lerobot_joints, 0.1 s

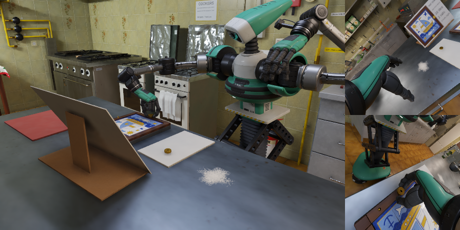R joints 94 42 -84 68 123 -100 -100, 516 -199 49, -2 1 -100, -65 76 2, 30, tips 15 24 125, 24 69 125, 6 69 125, -10 40 66, -21 39 60. L joints 102 99 -46 126 96 -88 29, 379 366 307, 16 0 -99, -99 0 -16, 96, tips 15 12 123, 21 -106 124, 4 -106 125, -13 -107 122, -28 -104 102. Torso joints 219. Base. Camera 1090 847 468, -53 -78 -34, -83 56 -1
{"right_j1.pos": 93.6, "right_j2.pos": 41.6, "right_j3.pos": -83.5, "right_j4.pos": 68.5, "right_j5.pos": 122.9, "right_j6.pos": -99.6, "right_j7.pos": -99.8, "right_grip.pos": 31, "right_thumb_x.pos": 14.5, "right_thumb_y.pos": 24.3, "right_thumb_z.pos": 124.5, "right_index_x.pos": 23.9, "right_index_y.pos": 68.7, "right_index_z.pos": 125.2, "right_middle_x.pos": 6.3, "right_middle_y.pos": 69.1, "right_middle_z.pos": 125.0, "right_ring_x.pos": -9.7, "right_ring_y.pos": 40.5, "right_ring_z.pos": 66.1, "right_little_x.pos": -21.4, "right_little_y.pos": 39.1, "right_little_z.pos": 59.6, "left_j1.pos": 101.6, "left_j2.pos": 99.1, "left_j3.pos": -45.7, "left_j4.pos": 125.7, "left_j5.pos": 95.7, "left_j6.pos": -87.6, "left_j7.pos": 29.1, "left_grip.pos": 100, "left_thumb_x.pos": 15.0, "left_thumb_y.pos": 12.0, "left_thumb_z.pos": 123.1, "left_index_x.pos": 21.1, "left_index_y.pos": -105.7, "left_index_z.pos": 124.2, "left_middle_x.pos": 4.0, "left_middle_y.pos": -106.2, "left_middle_z.pos": 125.3, "left_ring_x.pos": -12.5, "left_ring_y.pos": -106.9, "left_ring_z.pos": 121.5, "left_little_x.pos": -28.1, "left_little_y.pos": -104.4, "left_little_z.pos": 102.2, "t1.pos": 218.9, "forward.pos": 0.0, "left.pos": 0.0, "turn_left.pos": 0.0}

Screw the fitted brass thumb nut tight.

{"right_j1.pos": 92.8, "right_j2.pos": 44.4, "right_j3.pos": -82.7, "right_j4.pos": 71.8, "right_j5.pos": 123.2, "right_j6.pos": -95.6, "right_j7.pos": -94.1, "right_grip.pos": 10, "right_thumb_x.pos": 14.5, "right_thumb_y.pos": 29.2, "right_thumb_z.pos": 124.5, "right_index_x.pos": 23.9, "right_index_y.pos": 64.7, "right_index_z.pos": 125.2, "right_middle_x.pos": 6.3, "right_middle_y.pos": 65.1, "right_middle_z.pos": 125.0, "right_ring_x.pos": -9.8, "right_ring_y.pos": 40.5, "right_ring_z.pos": 66.2, "right_little_x.pos": -21.0, "right_little_y.pos": 39.2, "right_little_z.pos": 59.1, "left_j1.pos": 101.6, "left_j2.pos": 99.1, "left_j3.pos": -45.6, "left_j4.pos": 125.7, "left_j5.pos": 95.7, "left_j6.pos": -87.6, "left_j7.pos": 29.1, "left_grip.pos": 100, "left_thumb_x.pos": 15.0, "left_thumb_y.pos": 12.0, "left_thumb_z.pos": 123.1, "left_index_x.pos": 21.1, "left_index_y.pos": -105.7, "left_index_z.pos": 124.2, "left_middle_x.pos": 4.0, "left_middle_y.pos": -106.2, "left_middle_z.pos": 125.3, "left_ring_x.pos": -12.5, "left_ring_y.pos": -106.9, "left_ring_z.pos": 121.5, "left_little_x.pos": -28.1, "left_little_y.pos": -104.4, "left_little_z.pos": 102.2, "t1.pos": 218.9, "forward.pos": -0.1, "left.pos": 0.0, "turn_left.pos": 0.0}
